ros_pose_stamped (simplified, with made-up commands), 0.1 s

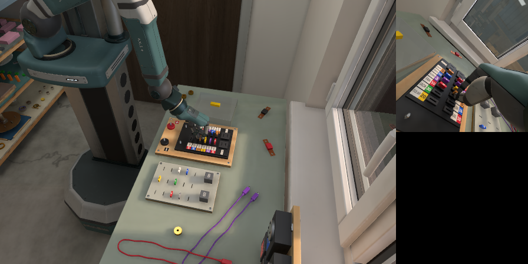R 107 513 761, 3 10 -99, 9 99 10, 0, tips 15 38 124, 16 53 126, 6 45 63. Base. Camera 789 662 1533, -66 -15 -73, -22 98 -1
pose: {position: {x: 0.1073, y: 0.5125, z: 0.7613}, orientation: {x: 0.045, y: 0.998, z: 0.049, w: 0.015}}
gripper: {position: 0.0000}
thumb: {thumb_x: 0.0154, thumb_y: 0.0383, thumb_z: 0.1240}
index: {index_x: 0.0163, index_y: 0.0535, index_z: 0.1256}
middle: {middle_x: 0.0063, middle_y: 0.0451, middle_z: 0.0628}
base: {forward: 0.0000, left: 0.0000, turn_left: 0.000}

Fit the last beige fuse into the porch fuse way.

pose: {position: {x: 0.1071, y: 0.5113, z: 0.7591}, orientation: {x: 0.045, y: 0.998, z: 0.049, w: 0.015}}
thumb: {thumb_x: 0.0170, thumb_y: 0.0461, thumb_z: 0.1217}
index: {index_x: 0.0176, index_y: 0.0456, index_z: 0.1225}
middle: {middle_x: 0.0063, middle_y: 0.0451, middle_z: 0.0626}
base: {forward: 0.0001, left: 0.0000, turn_left: -0.001}
